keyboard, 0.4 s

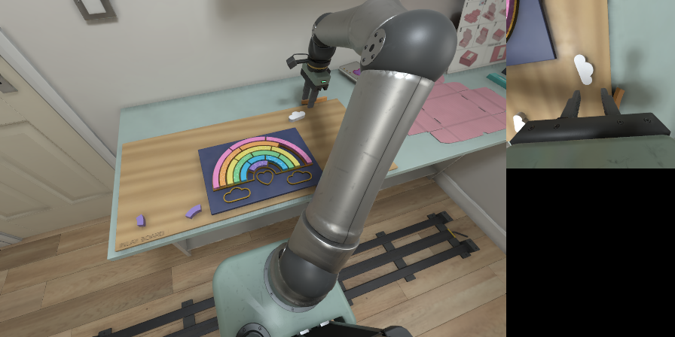R 198 458 619, 0 100 0, -26 0 97, 38. Base. Head -17 55. Camera 1332, 0 82 57, 100 0 0

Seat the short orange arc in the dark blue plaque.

> d43 f9 w61 e3
